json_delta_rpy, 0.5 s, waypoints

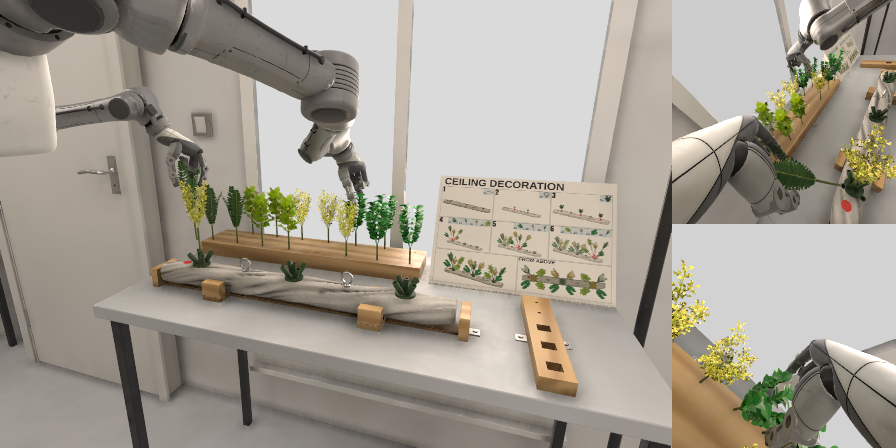R 847 -281 146, 1 -26 -97, 100 6 -1, 51, tips 11 5 134, 16 97 136, 6 47 80, -11 43 71. L 584 105 215, -25 -18 -95, -87 48 14, 30, tips 14 -20 134, 17 -82 135, 7 -49 68, -11 -47 60. Base. Camera -230 -679 397, 88 38 -27, 39 -92 0

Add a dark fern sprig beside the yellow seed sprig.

{"right": {"position": {"x": -0.8, "y": 1.8, "z": -18.0}, "rotation": {"roll": 0.0, "pitch": -0.4, "yaw": 0.2}, "thumb": {"thumb_x": 0.2, "thumb_y": 0.3, "thumb_z": 0.0}, "index": {"index_x": 0.0, "index_y": 0.2, "index_z": 0.0}, "middle": {"middle_x": 0.0, "middle_y": 0.0, "middle_z": 0.1}, "ring": {"ring_x": 0.0, "ring_y": 0.0, "ring_z": -0.8}}, "left": {"position": {"x": -0.5, "y": -0.3, "z": -0.3}, "rotation": {"roll": 0.7, "pitch": 0.0, "yaw": 0.2}, "grip": 0.14, "thumb": {"thumb_x": -2.0, "thumb_y": -8.7, "thumb_z": -1.3}, "index": {"index_x": 0.3, "index_y": 7.2, "index_z": -0.9}, "middle": {"middle_x": 0.0, "middle_y": 0.8, "middle_z": 0.7}, "ring": {"ring_x": 0.0, "ring_y": -0.1, "ring_z": 0.0}}, "base": {"forward": 0.2, "left": 0.5, "turn_left": 0.0}}
